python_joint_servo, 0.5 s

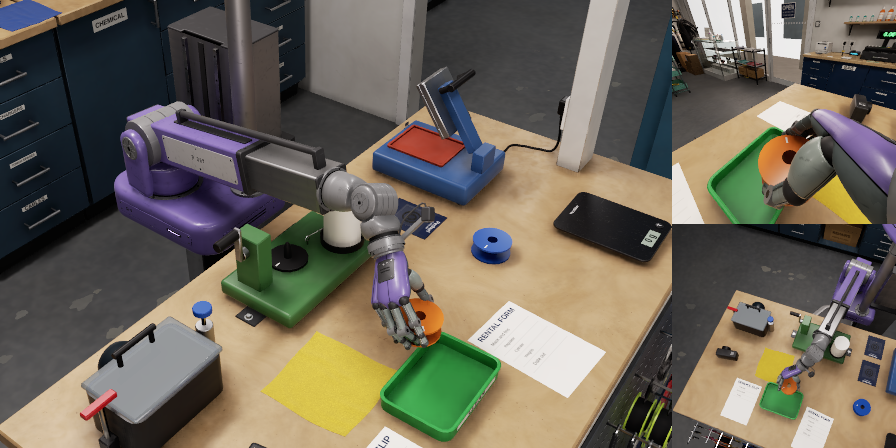R joints -82 102 187 -24 -57 81, 213 808 118, -17 57 -80, 95 31 2, 63, tips 15 9 122, 21 93 122, 4 81 123, -12 89 119, -28 83 106. Torso joints 529. Camera 1122 1267 1096, -65 -46 -60, -59 81 1
arm.servo_j([-1.424, 1.784, 0.187, -0.417, -0.987, 1.410])
arm.gripper.move(0.063)
arm.move_thumb(0.015, 0.009, 0.122)
arm.move_index(0.021, 0.093, 0.122)
arm.move_middle(0.004, 0.081, 0.123)
arm.move_ring(-0.012, 0.089, 0.119)
arm.move_little(-0.028, 0.083, 0.106)
torso.move(0.529)

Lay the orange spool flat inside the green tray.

arm.servo_j([-1.379, 1.707, 0.239, -0.239, -0.844, 1.182])
arm.gripper.move(0.048)
arm.move_thumb(0.015, 0.025, 0.121)
arm.move_index(0.021, 0.084, 0.123)
arm.move_middle(0.004, 0.067, 0.121)
arm.move_ring(-0.013, 0.086, 0.119)
arm.move_little(-0.028, 0.083, 0.107)
